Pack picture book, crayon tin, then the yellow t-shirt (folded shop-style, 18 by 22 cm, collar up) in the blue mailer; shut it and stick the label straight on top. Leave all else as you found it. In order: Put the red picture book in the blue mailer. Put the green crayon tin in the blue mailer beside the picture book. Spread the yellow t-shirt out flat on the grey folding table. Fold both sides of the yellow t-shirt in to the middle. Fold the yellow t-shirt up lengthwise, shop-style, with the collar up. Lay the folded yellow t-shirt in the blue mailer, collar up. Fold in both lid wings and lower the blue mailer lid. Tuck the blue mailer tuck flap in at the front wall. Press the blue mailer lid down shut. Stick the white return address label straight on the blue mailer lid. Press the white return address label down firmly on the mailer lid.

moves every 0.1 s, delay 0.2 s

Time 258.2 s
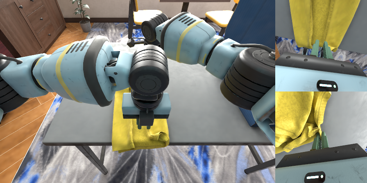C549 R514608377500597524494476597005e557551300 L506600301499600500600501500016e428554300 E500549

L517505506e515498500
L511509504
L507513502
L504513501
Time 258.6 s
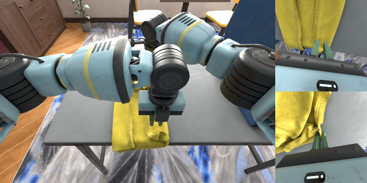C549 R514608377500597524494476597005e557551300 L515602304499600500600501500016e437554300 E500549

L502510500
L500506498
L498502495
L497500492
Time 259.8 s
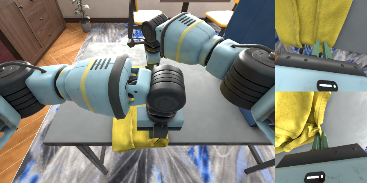C549 R514608377500597524494476597005e557551300 L513607295500600500600500500013e436558300 E500549

hold
hold
hold
hold
L497500495
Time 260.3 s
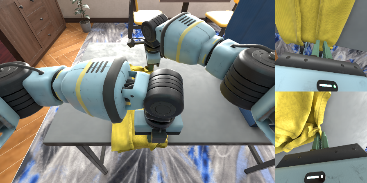C549 R514608377500597524494476597005e557551300 L512607293500600500600500500013e435558300 E500549

L495501490
L495501489
L495500491
L496500494
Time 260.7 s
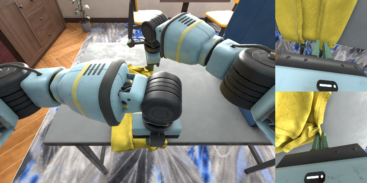C549 R514608377500597524494476597005e557551300 L511607291500600500600500500013e434558300 E500549

L498499496500500500504
L498491497500502500500e498492501
L497482499500504500504e497486502
L495476501500506500500
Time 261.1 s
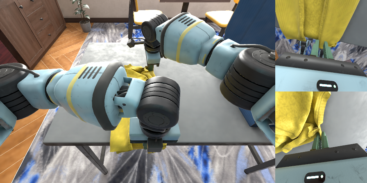C549 R514608377500597524494476597005e557551300 L509607288499600500600501499017e433559300 E500549

L493474503500508500504
L491478505500511500500
L490485506500514500504
L488489508499516500500
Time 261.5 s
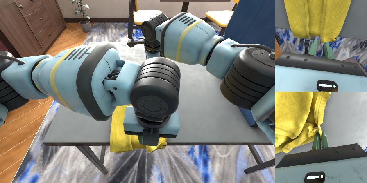C549 R514608377500597524494476597005e557551300 L506596289500600501599500489024e431552300 E500549

L487490511500515500503
L486491513500515500500
L484491516500516500504
L483492519500515500500
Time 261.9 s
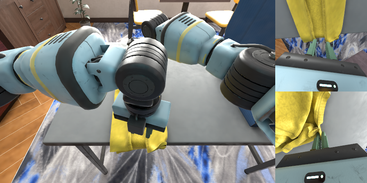C549 R514608377500597524494476597005e557551300 L501591292500600500594500466031e426550300 E500549

L482493521500515501504
L481494524500515501500
L480495526500515500503
L479496528500515500500
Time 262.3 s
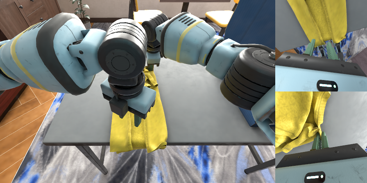C549 R514608377500597524494476597005e557551300 L494588301500600500584500445039e419548299 E500549

L477496531500516500504
L476497533500516500500e485495495
L475498535501515500503
L476499533501514500500
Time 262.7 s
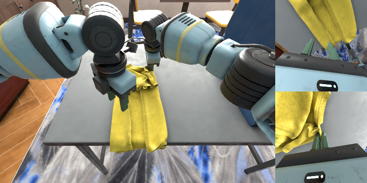C549 R514608377500597524494476597005e557551300 L484586314500600500569500427046e411548297 E500549

L479499530500512500500
L484499523500509500500
L488500516501506501500
L494500508501503501500
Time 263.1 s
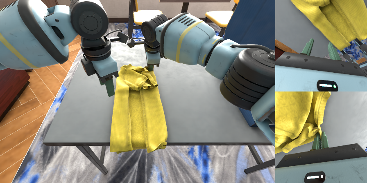C549 R514608377500597524494476597005e557551300 L474586328500600500553499415049e406547295 E500549

L498500503
hold
hold
R500500499
R500500497 B502500500
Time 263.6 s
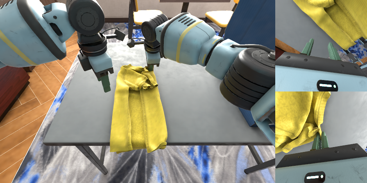C549 R514608378500597524494476597005e557551300 L472586331500600500550500413049e405547295 E500549

R500500494 B505500500
R500501493 B508500500
R501501491 B510500500
R501501488 B512501500
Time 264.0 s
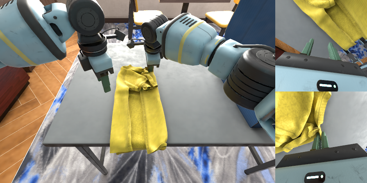C549 R514608376500597524493476597005e559551300 L472586331500600501550501413049e405547295 E500549

R501500486 B514501500
R500500486500499500500 B515501500
R500501486e514496500 B515500499
R500501486 B514500499
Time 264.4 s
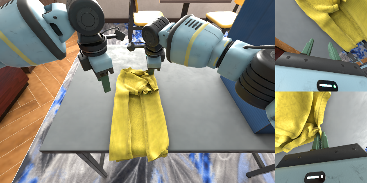C549 R515608370500597524493476597005e566551299 L472586331500600500550501413049e405547294 E500549

R500499485 B514500500
R501500486 B513501500
R500500489 B512501500
R500500491 B510500500
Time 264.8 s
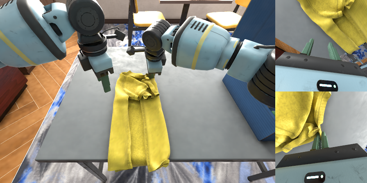C549 R514608364500597524493476597005e572550299 L472586331500600500550501413049e405547294 E500549

R500500493 B507500500
R501500495 B505500500
hold
hold
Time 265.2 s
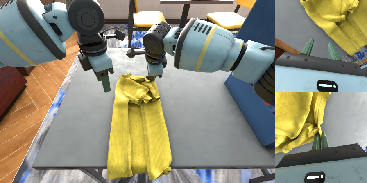C549 R515608360500597524493476597005e575550299 L472586331500600500550500413049e405547294 E500549

hold
hold
hold
L502503507500503500500
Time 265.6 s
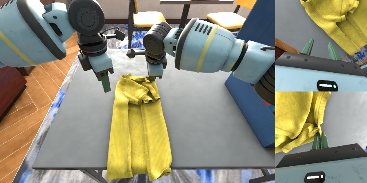C549 R515608360500597524493476597005e575550299 L472586331500600500550501413049e405547295 E500549

L504506514500506500500
L507509520499508500500
L508510526499510500500
L509512530499512500500
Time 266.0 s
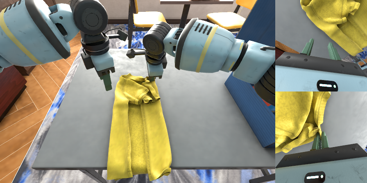C549 R515608360500597524493476597005e575550299 L473587334500600500546500411049e407547296 E500549

L510513532499513499503
L511514533499514499500
L510514533500514500500
L510512530500512500500
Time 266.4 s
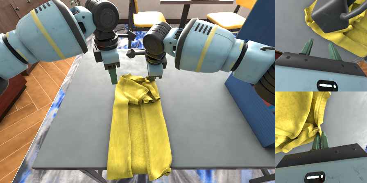C549 R515608360500597524493476597005e575550299 L478593348500600497528497404052e418549299 E500549

L508510527500510500500
L506508521500508500500
L504505514500506500500
L502502507
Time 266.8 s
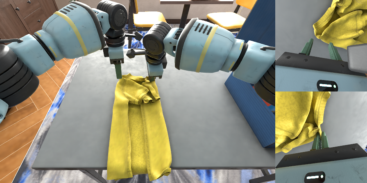C549 R515608360500597524493476597005e575550299 L481598360500600496511496401052e433549301 E500549

hold
hold
hold
L500503500
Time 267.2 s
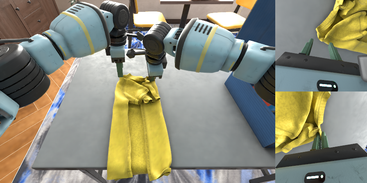C549 R515608360500597524493476597005e575550299 L482599363500600496507496400052e439549301 E500549

L501506500
L501510499
L501512499
L500513499
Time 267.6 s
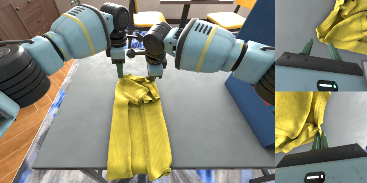C549 R515608360500597524493476597005e575550299 L482601363500600496507496400052e439550301 E500549

L500513499
L500513499
L501511500
L501508500
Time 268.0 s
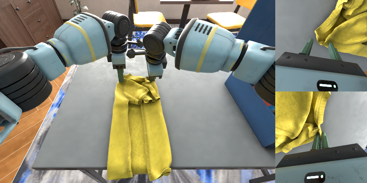C549 R515608360500597524493476597005e575550299 L482606362500600496507496400052e439553300 E500549

L501506499e499500500
hold
L500501500
hold
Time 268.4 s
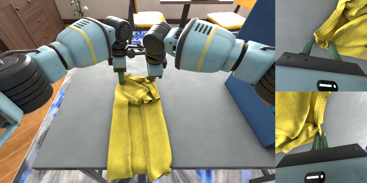C549 R515608360500597524493476597005e575550299 L483609362500600496507496400052e439554300 E500549

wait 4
L500501499500500500494
L500501497500500500487
L500501496
L500501497501500500494
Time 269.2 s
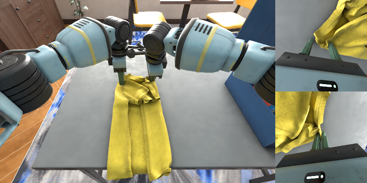C549 R515608360500597524493476597005e575550299 L483609361500600496507496400046e439554300 E500549

L500501497
L500501497500500500493
L500501496
L500501496500500500494
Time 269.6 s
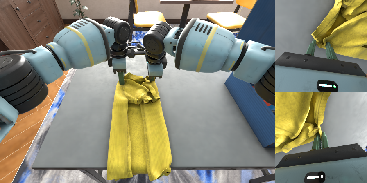C549 R515608360500597524493476597005e575550299 L483609360500600497507497400027e436554300 E500549

L500501496
L500502496500500500493
L500502496
L500501497500500500495
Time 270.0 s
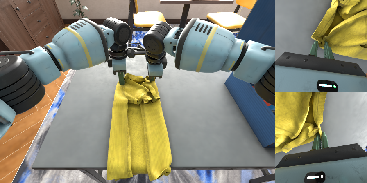C549 R515608360500597524493476597005e575550299 L483609358500600497507497400014e434555300 E500549

L500501497
L500502496
hold
L500501498
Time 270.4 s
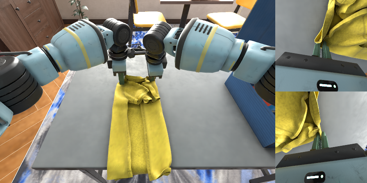C549 R515608360500597524493476597005e575550299 L483609357500600497507497400008e432555300 E500549

hold
L500502499
hold
hold
R500496498 L499497499501500500500
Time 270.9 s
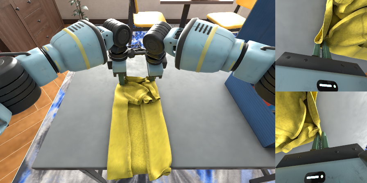C549 R515608360500597524493476597005e575550299 L483609356500600497507497400008e432555300 E500549

R500491497499500500500 L499492498503500500500
R501485494 L499485496506500500495
R500482492498500500500 L500481495507500500500
R500481490 L500479494508500500500
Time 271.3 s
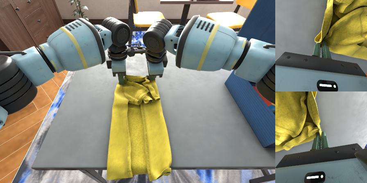C549 R515605359500597523493477597005e576549299 L483607355500600500507500400007e429555300 E500549

R501481489 L500479493509500500500e482488498
R501480488 L500479491508500500500
R500481488501500500500 L500480489506500500500
R501482487502500499500 L500480488504500500500
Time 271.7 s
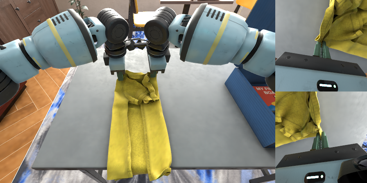C549 R515597355500597522493478597005e578545299 L483598352500599513507513401005e422551299 E500549

R501482486502500500500 L500481487504500500500
R501482484502500500500e509487497 L501481485504500500500
R500482484502500500500 L501482483504500500500
R500483483502500500500 L500483483504500500500
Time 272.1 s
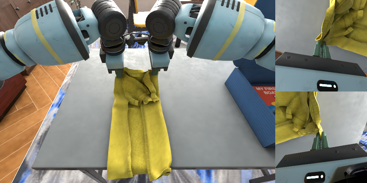C549 R515589349500597525493475597005e582541298 L483589347500598520507520402005e417547298 E500549

R500484483502500500500 L500484483504500500500
R501484483503500500500 L501484482504500500500
R501485482503500500500 L501484481504500500500
R501487482502500500500 L501485482504500500500
